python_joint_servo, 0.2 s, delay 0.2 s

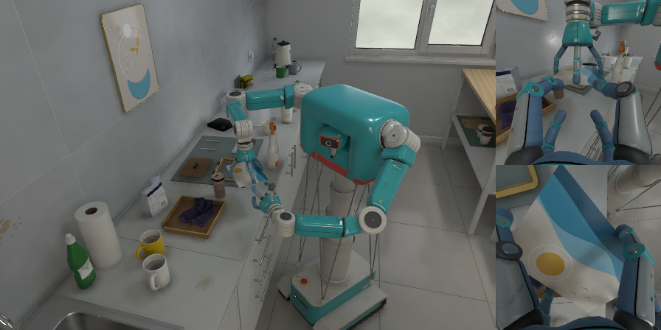R joints 79 47 -69 103 89 -92 -8, 446 -153 1017, 0 -1 -100, 19 98 -1, 126, tips 0 -97 106, 73 0 122, 0 99 106, -66 0 123. L joints 43 25 -38 73 -47 64 -131, 471 1 1019, -18 -98 0, -69 13 71, 60, tips 0 37 123, 37 0 123, 0 -37 123, -37 0 123. Torso joints 498. Base. Camera 1083 966 1852, -43 -74 -53, -85 53 -5
right.servo_j([1.384, 0.814, -1.197, 1.790, 1.547, -1.601, -0.135])
right.gripper.move(0.126)
right.move_thumb(0.000, -0.097, 0.106)
right.move_index(0.073, 0.000, 0.122)
right.move_middle(0.000, 0.099, 0.106)
right.move_ring(-0.066, 0.000, 0.123)
left.servo_j([0.752, 0.434, -0.668, 1.272, -0.814, 1.111, -2.290])
left.gripper.move(0.060)
left.move_thumb(0.000, 0.037, 0.123)
left.move_index(0.037, 0.000, 0.123)
left.move_middle(0.000, -0.037, 0.123)
left.move_ring(-0.037, 0.000, 0.123)
torso.move(0.498)
base.move(0.000, 0.000, 0.000)

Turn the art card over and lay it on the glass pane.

right.servo_j([1.412, 0.725, -1.202, 1.727, 1.535, -1.605, -0.134])
right.move_thumb(0.000, -0.098, 0.105)
right.move_index(0.058, 0.000, 0.126)
right.move_middle(0.000, 0.098, 0.106)
right.move_ring(-0.050, 0.000, 0.126)
left.servo_j([0.751, 0.430, -0.664, 1.267, -0.811, 1.115, -2.299])
left.move_thumb(0.000, 0.037, 0.124)
left.move_index(0.037, 0.000, 0.124)
left.move_middle(0.000, -0.037, 0.124)
left.move_ring(-0.037, 0.000, 0.124)
